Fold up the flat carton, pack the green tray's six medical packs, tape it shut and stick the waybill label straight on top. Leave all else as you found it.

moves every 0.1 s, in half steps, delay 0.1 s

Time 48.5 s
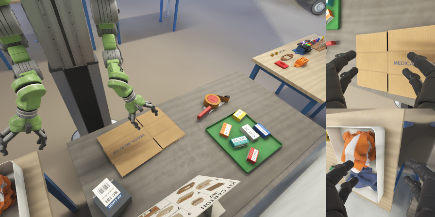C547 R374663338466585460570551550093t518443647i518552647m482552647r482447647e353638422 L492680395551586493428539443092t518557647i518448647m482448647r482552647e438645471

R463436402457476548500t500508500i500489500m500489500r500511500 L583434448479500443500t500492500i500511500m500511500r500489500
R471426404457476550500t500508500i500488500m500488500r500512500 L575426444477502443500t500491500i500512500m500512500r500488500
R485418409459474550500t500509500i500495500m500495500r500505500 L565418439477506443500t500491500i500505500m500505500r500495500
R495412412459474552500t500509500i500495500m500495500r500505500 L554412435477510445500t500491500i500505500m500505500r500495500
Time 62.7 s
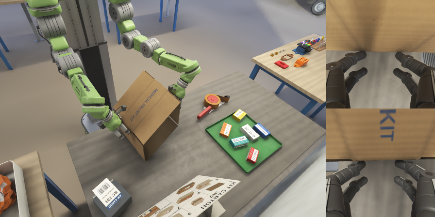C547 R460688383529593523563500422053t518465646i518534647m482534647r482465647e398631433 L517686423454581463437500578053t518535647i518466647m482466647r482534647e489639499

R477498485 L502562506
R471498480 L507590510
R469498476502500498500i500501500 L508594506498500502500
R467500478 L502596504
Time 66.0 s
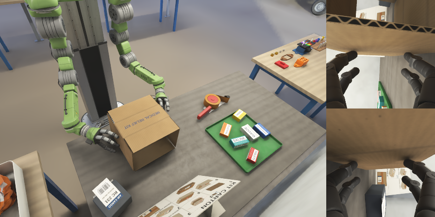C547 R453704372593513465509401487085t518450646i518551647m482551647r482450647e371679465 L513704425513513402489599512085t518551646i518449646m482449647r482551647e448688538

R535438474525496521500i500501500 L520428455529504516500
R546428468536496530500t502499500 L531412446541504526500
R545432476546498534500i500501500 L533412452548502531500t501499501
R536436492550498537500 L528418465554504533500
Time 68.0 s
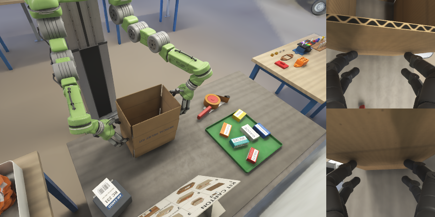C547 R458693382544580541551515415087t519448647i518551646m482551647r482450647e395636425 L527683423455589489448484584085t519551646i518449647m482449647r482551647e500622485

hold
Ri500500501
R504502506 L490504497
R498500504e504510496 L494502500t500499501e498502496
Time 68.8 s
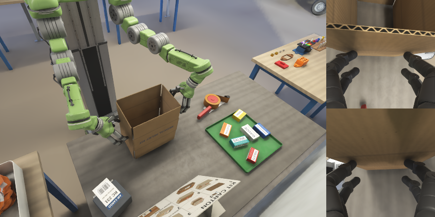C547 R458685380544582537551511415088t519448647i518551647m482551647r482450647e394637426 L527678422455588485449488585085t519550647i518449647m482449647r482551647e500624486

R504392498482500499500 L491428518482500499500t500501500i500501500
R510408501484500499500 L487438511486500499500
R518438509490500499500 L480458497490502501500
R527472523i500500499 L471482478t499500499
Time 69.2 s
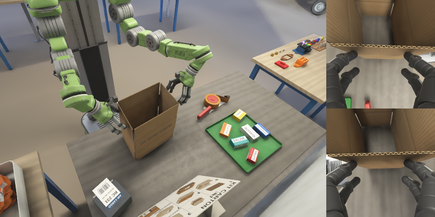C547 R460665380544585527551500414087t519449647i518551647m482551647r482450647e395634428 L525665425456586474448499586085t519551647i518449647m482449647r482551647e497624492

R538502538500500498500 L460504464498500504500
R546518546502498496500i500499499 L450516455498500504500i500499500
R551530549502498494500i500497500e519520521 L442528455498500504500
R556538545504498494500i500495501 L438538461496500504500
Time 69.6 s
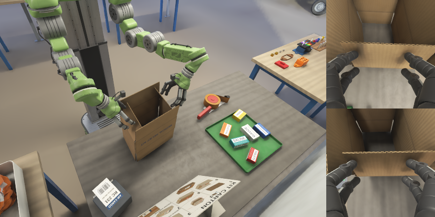C547 R468666386546585527551500414090t519449647i518555646m482551647r482450647e398634431 L518666417454585473449500586084t518551646i518451646m482449647r482551647e494625491

R554546539i500494501 L440546467t501500500i500497500
R550550535502498496500i500494501 L446552469498502504500
R535528524t500494500i500504501m500506500r500494501 L455548474t501494500i500507500m500506500r500494500
R512488509t500489500i500512500m500513500r500488501 L467546482t500488500i500512500m500512500r500487501
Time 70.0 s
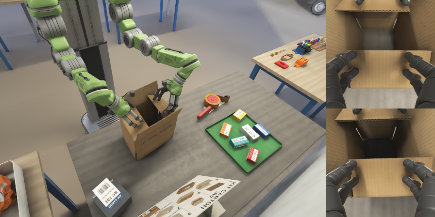C547 R476671393547584528552499414085t519449647i518549647m482552646r482447645e401637434 L509671412454584471449501586086t519551646i518448646m482448646r482554645e489631488

R491444489500502502500t500485500i500518500m500520500r500482501 Li500512500m500514501r500485501
R475406477494502508500t500483500i500519500m500522499r500479499 Lt500493500i500512500m500515501r500485501
R470398492477490511500t500487499i500514499m500512499r500482497 L496508500i500512500m500513501r500487501
R477416521458470508500t500494499m500503500r500491498 Lt500496500i500512500m500512500r500487501
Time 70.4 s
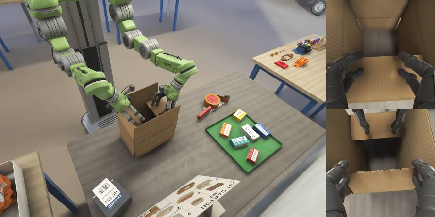C547 R474658390543586526552500415125t519430647i518570647m482575646r482423645e402630433 L506676409452583472449500586061t519539646i518462647m482459646r482542646e488634487

R489444548442450507500t500498500i500502500m500498501r500503502 Lt500492500i500512500m500512500r500488500
R501466560430434504500r500507502 Lt500489500i500512500m500512500r500488500
R507478562426426504500r500506501 Lt500489500i500512500m500512500r500488500
R507486562428424506500m500499500 Lt500489500i500507500m500512500r500488500
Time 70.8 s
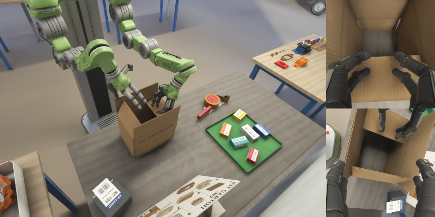C547 R472648399535594501579471447126t519425647i518575647m482575647r482425647e403628442 L505676410452583471449500586037t519530646i518476647m482473647r482531646e487634487

R501492562429420508500 Lt500489500i500505500m500505500r500488500
R495500564433416514500r500499500 Lt500491500i500504500m500505500r500489500
R489504563435414519500e487558557 Lt500496500i500503500m500503500r500495500
R489506563435412523500 Lt500497500m500503500r500495500
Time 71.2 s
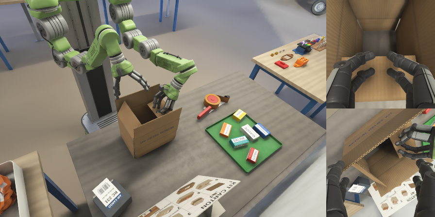C547 R473646411536590475593467515126t519426647i518574647m482574647r482426646e404642456 L506676410452583471449500586018t519517646i518483647m482482647r482520647e488634487

R489506550449430519500e480544541 Lt500491497i500514495m500514495r500486495
R495502526473462511500e489518519 Lt500482492i500526487m500525488r500474488
Re496500504 Lt500483492i500524488m500524488r500475488
Lt500507503i500489504m500490504r500509504
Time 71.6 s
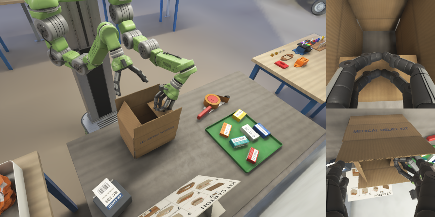C547 R471647419540584464581487558126t519426647i518574647m482574647r482426646e400651465 L505676410452583471449500586000t519508643i518496642m482495642r482507642e488635487

Lr500509505
Lt500508503r500509504
Lt500503501m500492503r500507503
R496498502 Lr500507503
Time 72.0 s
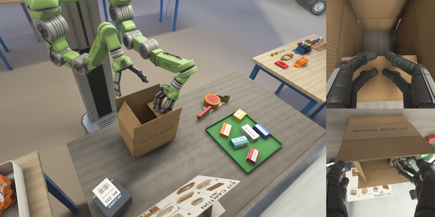C547 R471647418539585464581487558126t519426647i518574647m482574647r482426646e400651464 L506676410452583471449500586013t519515646i518486646m482488645r482512645e488635487

Lm500494502
Lm500495502r500506502
Lr500506502
R498500502
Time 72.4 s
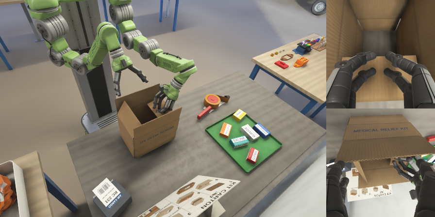C547 R471647418539585464581487558126t519426647i518574647m482574647r482426646e400651464 L506676410452583471449500586015t519515646i518485646m482483647r482515647e488635487

Lm500498501
R498502502502500500500
R494520498512494503500 Lm500499500
R492542494524490503500
R500558494534490506500 Lm500500501
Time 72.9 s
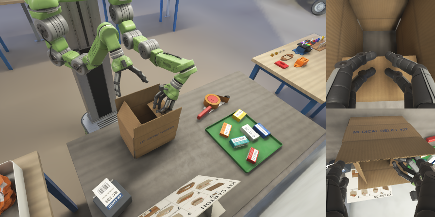C547 R471649419539586467580486558126t519426647i518574647m482574647r482426646e399651464 L506676410452583471449500586015t519515646i518485646m482483647r482516647e488635487

R514566497538494510500 Lm500501500
R534568504537498518500 Lm500502499
R546566508533500524500 Lr500502500
R547564513522502531500 L504500502
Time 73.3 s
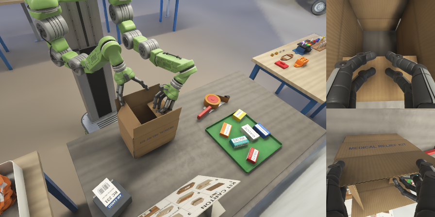C547 R474662418533594491579477557126t519426647i518574647m482574647r482425646e400647459 L506676410452583471449500586015t519515646i518485646m482483647r482517647e488635487

R542566510512502537500r500502501 L512494503498498500500r500501500
R526562505504502536500r500503501e559466489 L530480504498490500500e508498500
R512552501498502532500r500504502 L544460500500480498500r500499500
R502530500497500520500r500505502 L544428494510452495500r500498500
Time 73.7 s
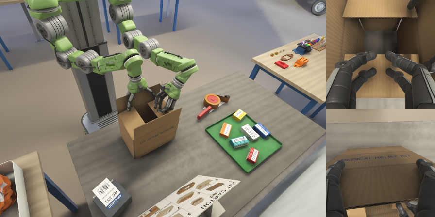C547 R481675420509600502584492554126t519426647i518574647m482574647r482423645e413639455 L508674410453583469447501585015t519515646i518485646m482485646r482519647e489634488

R498514500498500508500r500505502 L533404482522424493500
Rr500505502 L520406463526406501500r500498499
Rr500506502 L517424445519400511500
L518448429513396519500
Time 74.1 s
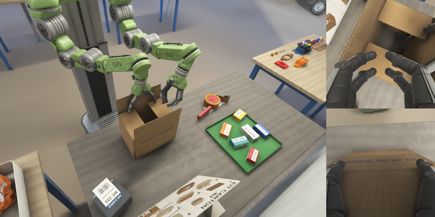C547 R482678420500600500584501554126t519426647i518574647m482574646r482424646e416637455 L517658406471588462414494551015t519515646i518485646m482485646r482517647e488625487

Rr500505502 L520462417507396522500
Rm500499501 L519476411503400522500e490464457
L517488413501412518500e493470450
Rr500506503 L512518425499444510500e496478454
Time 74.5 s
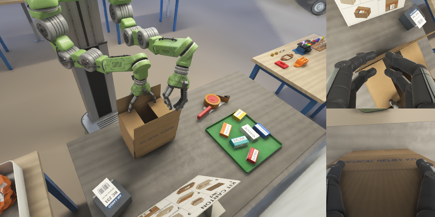C547 R482678420500600499584500554126t519426647i518574647m482575646r482425646e416637455 L521649389488588454404478482015t519515646i518484646m482484646r482516646e486615480

L509548438498476504500
L499558472
L488544507
Rm500498501 L474526539
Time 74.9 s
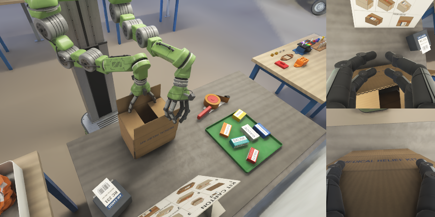C547 R482678420500600500584500554126t519426647i518574647m482575647r482426647e416637455 L524656377495588452413473459015t519515646i518484646m482484646r482516646e486610473

L463508558502500500500
Rr500506502 L458508566506500504500
Ri500499500 L456522566512500507500
L465542554517502511500
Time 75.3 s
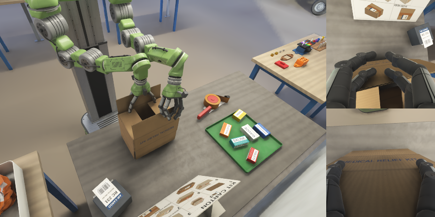C547 R482678420500600500584500554126t519426647i518574647m482574647r482426647e416637455 L517660387495588453413473458015t519515646i518484646m482484646r482516646e481626480

L474560539523502515500r500499500
Rm500498500r500504501 L487568519523502515500r500499501
Ri500501499 L496570504521500513500m500497502
L500558496514500509500m500494503e515496479
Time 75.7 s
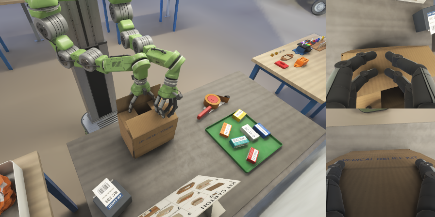C547 R482678420500600500584500554126t519426647i518573647m482574647r482427647e416637455 L512669395488593464415472455015t519515646i518484646m482489644r482515646e480627482

Re502502498 L500548496m500491505e509516486
R494488500500500500500r500504501 L500534498m500489505e504522496
R490462501496500498500i500501500m500497501 L498524500m500487507e502518496
R488432497490500493500m500498501r500502501 L496526500m500484507r500500499
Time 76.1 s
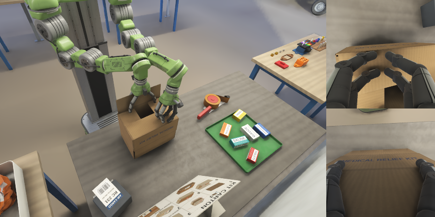C547 R482677420500600499584500554126t519426647i518574646m482574646r482428647e416636455 L513676395484594470417471453013t519515646i518486646m482493642r482515647e482627479

R488412491483500487500m500501500r500497499 Li500498501m500482508r500500499
R497426474473500483500r500496499 Lm500480508
R508456454467500478500e492526508 Li500497502m500478509e498512500
R519494439467502480500 Lm500476509
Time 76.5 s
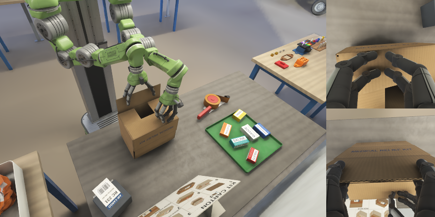C547 R480662418508599487584500554126t519426647i518575646m482574647r482428647e413633457 L513676395485594470417471453013t519515646i518486646m482493642r482515646e482628479

R524518431469502480500i500499501 Li500497502m500474510
R523540435477502485500i500497502 Li500497501m500472509
R519558445485502489500t499500500i500495502 Lm500471509
R514564463i500494502 Li500497500m500470509
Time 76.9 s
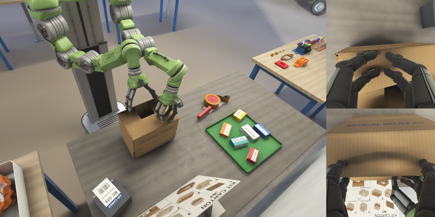C547 R485664406521593468584500554126t520426647i518578645m482574646r482426647e413643457 L513676394485594469417471453014t519515646i518485647m482492643r482515646e482627478

R507562478496500498500t498500500i500493502 Lm500469509
R501544490i500494502 Lm500468509
R498526496i500495502 Li500499500m500467508
Rt499501500 Li500501500m500466508
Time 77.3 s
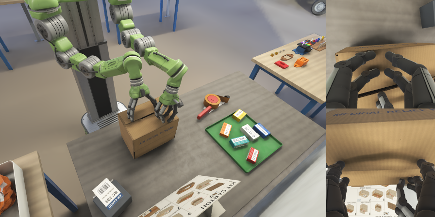C547 R487674401522591465584500554126t518425647i518575646m482574646r482426647e412650456 L513676394485594469417471453016t519515646i518483647m482491644r482515646e482627478

Ri500495502 Lm500465508
R500508498500500500500i500494502 L498530502m500465508
R498488500t500502500 L500510500i500501500m500464508
R496460502t501502500i500494503 L502484498m500464508
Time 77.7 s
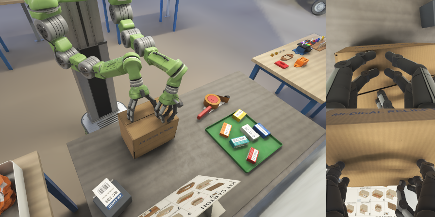C547 R487674401523591464584500554126t517425646i518575646m482574646r482426647e412650456 L512675394484594470417471453015t519515646i518484647m482490644r482515646e482627478

R494432506 L506450494m500464507
R493416514 L508424492t500501500i500499499m500469503r500501500e511452485
R493414516t500499500e506462500 L510404495498512494500t500507500i500494500m500477498r500507500e513440481
R493420512i500499500e510476497 L514394503499528488500t500513500i500488500m500487496r500513500e513428483
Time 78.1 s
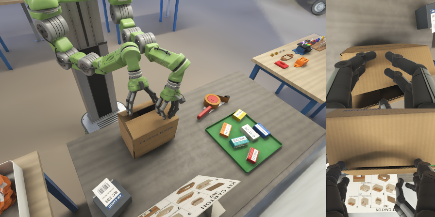C547 R486660402523591464584500554126t518427646i518570649m482574646r482426647e413644456 L514665392484594471416471453016t519516646i518484646m482457652r482516646e483620477

R494446508i500503498 L525402515499554478500t500516500i500484500m500506496r500516500
R498468506i500504498 L540422530500576468500m500515497
R498492508i500504498 L552452545504590464500m500515498
R498494508 L557472555506596464500m500509499
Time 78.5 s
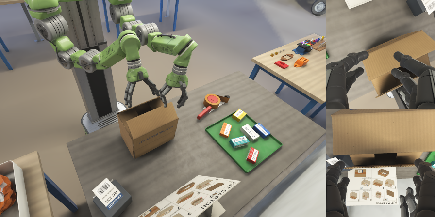C547 R485651403523591464584500554126t518426646i518572647m482574646r482426647e415638455 L520647396490596476401488492047t519532646i518469647m482460647r482531646e486607474

R496494508 L559490561508596468500e524510507
R496492506i500501500e496488504 L557504565510598470500m500502500
R498492504e496484502 L553514565511598473500
R498490500 L547520563515598475500
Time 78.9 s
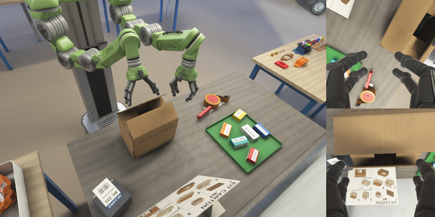C547 R485649404523591464584500554126t518426646i518574646m482574646r482426647e415637456 L534646408499599486418507557050t519533646i518467646m482466647r482533646e490608476

R498494500 L543530560519596479500
R498490498 L541532558521598481500
R498490498e504498496 L535540558521598485500e507536514
R498490498e504494496 L531546556523598487500
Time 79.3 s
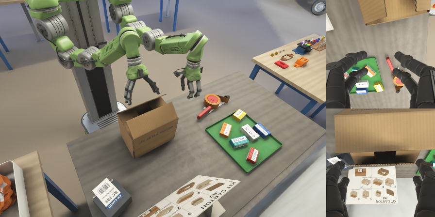C547 R485648404522591464584500554126t518426646i518574647m482574646r482426647e415635456 L543652420507600496475505597050t519533646i518467646m482467647r482533646e494616479

R498490500 L525550553527598489500
R496492500e504498496 L521556549528598493500e497546510
R498490498e502492496 L518556545530598496500
R498492498 L514562545532598500500
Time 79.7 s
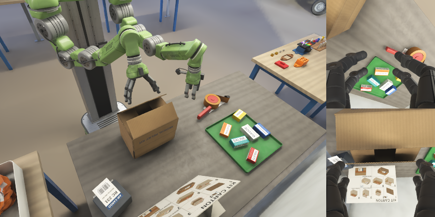C547 R485646403523591464584500554126t518426646i518574647m482574646r482426647e415634455 L550662431514599507542488590050t519533646i518467646m482467647r482533646e494626482

R498492500 L510564543534596502500
R498488500 L508560538534594504500
R496490500 L502564538538594508500
R496490498 L502564538539594512500
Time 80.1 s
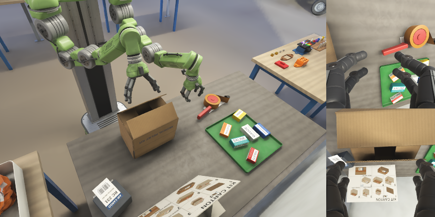C547 R486645403523591464584500554126t518426646i518574647m482574646r482426647e415632455 L553676439521596518588474539050t519533646i518467646m482467647r482533646e493638484

R498492498 L502564538539594514500
R498492500 L504560540539592516500
R498492502 L506556544543592520500
R498490502 L510550547545590522500
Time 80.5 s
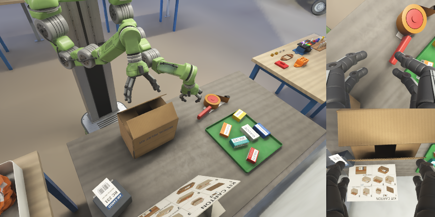C547 R486643402522591464584500554126t518426646i518574647m482574646r482426647e416631455 L554689447526592530594483470050t519533646i518467646m482467647r482533646e490649486

L506536536531564518500
L501516518514530507500
R496498500
hold
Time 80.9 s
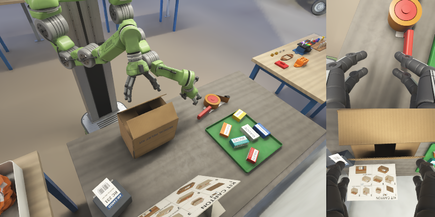C547 R486642403522591464584500554126t518426646i518574647m482574646r482426647e416630455 L556695453530588536577500436050t519533646i518467646m482467647r482533646e488655489

L496496500500500500500
hold
B501502499
B504510496
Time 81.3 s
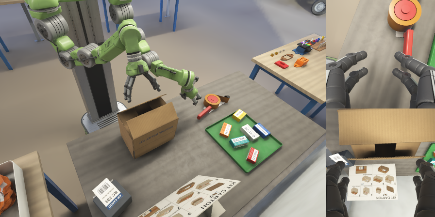C547 R486642402523591464584500554126t518426646i518574647m482574646r482426647e416630455 L556695453530588536577500436050t519533646i518467646m482467647r482533646e488655489

B510524490
R504500504 B516539483
B521549479
B522553478
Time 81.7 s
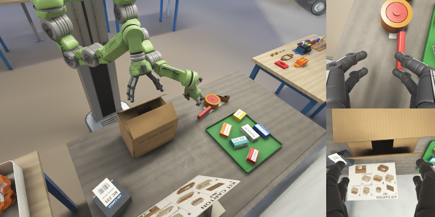C547 R491642402522591464586499551126t518426646i518574647m482574646r482426647e423630456 L563694450532588535574499433050t519533646i518467646m482467647r482533646e496654489

B521550479
B518542481
B512529487
B506513494
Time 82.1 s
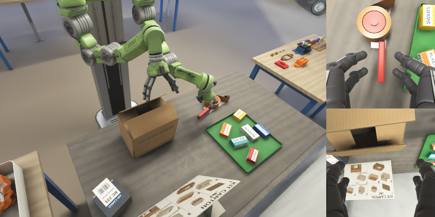C547 R508642403519591462589501546126t518426646i518574647m482574646r482426647e440630461 L582696447532589533571500429050t519533646i518467646m482467647r482533646e515655488

hold
hold
hold
hold
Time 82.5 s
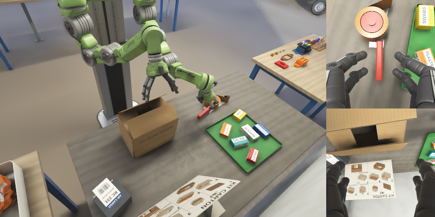C547 R506642402519591462589500545126t518426646i518574647m482574646r482426647e442630461 L580694445534588533570500429050t519533646i518467646m482467647r482533646e517655488

hold
hold
L498498502
hold
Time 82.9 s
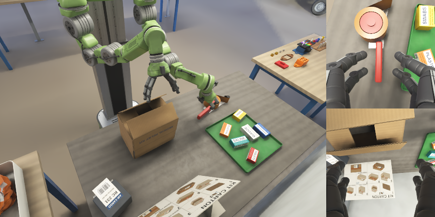C547 R508642402519591462589500545126t518426646i518574647m482574646r482426647e442630461 L582695446533588533570500429050t519533646i518467646m482467647r482533646e518655488

hold
hold
L494540506t500496500i500505500m500505500r500495500e496500506
L493578510500498500500
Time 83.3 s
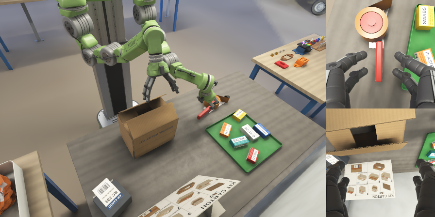C547 R507642402519591462589500545126t518426646i518574647m482574646r482426647e442630461 L581695446533588533570500429050t519533646i518467646m482467647r482533646e518655488

L501588518t500495500m500505500
L513572521t500499500i500501500m500501500r500499500
L515554521t500493499i500510498m500510498r500490498
L513542519t500498500i500502500m500502500r500498500
